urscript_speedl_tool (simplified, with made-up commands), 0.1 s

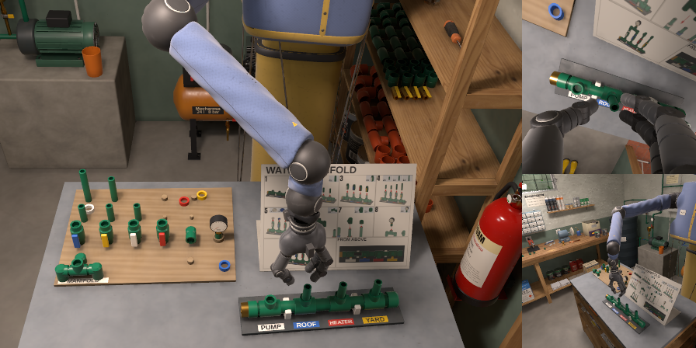R 151 1121 860, 7 100 1, 93 -7 36, 35, tips 0 -29 176, 15 29 178, -15 29 178. Base. Camera 2092, 3 68 73, 100 -5 0

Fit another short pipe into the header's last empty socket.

speedl(in_tool([0.178, -0.129, -0.042, -0.02, 0.01, -0.04]), a=5)
rq_move(192)
set_thumb([0.000, -0.009, 0.005])
set_index([0.000, 0.000, 0.000])
set_middle([0.000, 0.000, 0.000])
set_base([0.000, 0.000, 0.00])
